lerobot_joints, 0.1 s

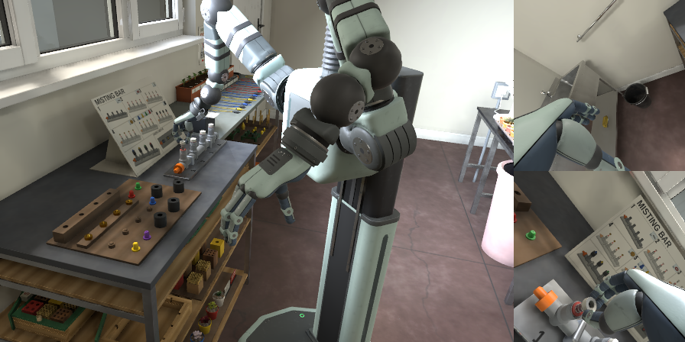R joints 149 34 -67 128 -35 25 -30, 274 -539 125, 1 -1 -100, 76 -65 2, 13, tips 13 26 104, 20 54 104, 5 49 106, -8 36 47. L joints 160 -14 -62 125 -56 -16 -17, 407 352 344, 0 0 -100, -100 0 0, 81, tips 13 10 103, 18 -89 104, 3 -89 105, -11 -90 102. Torso joints 709. Base. Camera 631 789 662, -40 -81 -43, -91 42 5
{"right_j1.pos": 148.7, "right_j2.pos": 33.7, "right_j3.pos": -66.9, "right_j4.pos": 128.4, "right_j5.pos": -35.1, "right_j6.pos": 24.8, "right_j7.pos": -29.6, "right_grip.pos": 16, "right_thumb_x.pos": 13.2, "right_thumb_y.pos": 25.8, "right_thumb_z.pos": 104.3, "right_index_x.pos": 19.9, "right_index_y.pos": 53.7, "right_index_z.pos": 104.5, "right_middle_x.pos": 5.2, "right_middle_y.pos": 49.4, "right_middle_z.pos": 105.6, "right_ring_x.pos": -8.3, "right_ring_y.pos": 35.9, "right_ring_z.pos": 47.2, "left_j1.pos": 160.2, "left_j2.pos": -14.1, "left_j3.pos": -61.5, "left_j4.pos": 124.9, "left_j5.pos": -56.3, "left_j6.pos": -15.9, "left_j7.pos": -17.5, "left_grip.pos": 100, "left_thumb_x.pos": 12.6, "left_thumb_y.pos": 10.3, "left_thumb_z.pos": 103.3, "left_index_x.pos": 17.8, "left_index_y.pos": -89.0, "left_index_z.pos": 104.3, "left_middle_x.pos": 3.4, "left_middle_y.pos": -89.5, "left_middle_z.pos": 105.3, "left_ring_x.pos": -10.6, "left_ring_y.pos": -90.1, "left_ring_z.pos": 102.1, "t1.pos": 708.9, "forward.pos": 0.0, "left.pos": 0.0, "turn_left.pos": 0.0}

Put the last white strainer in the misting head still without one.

{"right_j1.pos": 148.2, "right_j2.pos": 34.8, "right_j3.pos": -66.4, "right_j4.pos": 128.3, "right_j5.pos": -35.1, "right_j6.pos": 25.7, "right_j7.pos": -30.1, "right_grip.pos": 1, "right_thumb_x.pos": 13.1, "right_thumb_y.pos": 31.9, "right_thumb_z.pos": 102.2, "right_index_x.pos": 19.6, "right_index_y.pos": 51.4, "right_index_z.pos": 103.8, "right_middle_x.pos": 5.4, "right_middle_y.pos": 44.5, "right_middle_z.pos": 103.6, "right_ring_x.pos": -8.3, "right_ring_y.pos": 35.9, "right_ring_z.pos": 47.2, "left_j1.pos": 160.2, "left_j2.pos": -14.1, "left_j3.pos": -61.6, "left_j4.pos": 125.0, "left_j5.pos": -56.3, "left_j6.pos": -15.9, "left_j7.pos": -17.5, "left_grip.pos": 100, "left_thumb_x.pos": 12.6, "left_thumb_y.pos": 10.3, "left_thumb_z.pos": 103.3, "left_index_x.pos": 17.8, "left_index_y.pos": -89.0, "left_index_z.pos": 104.3, "left_middle_x.pos": 3.4, "left_middle_y.pos": -89.5, "left_middle_z.pos": 105.3, "left_ring_x.pos": -10.6, "left_ring_y.pos": -90.1, "left_ring_z.pos": 102.1, "t1.pos": 708.9, "forward.pos": 0.0, "left.pos": 0.0, "turn_left.pos": 0.0}
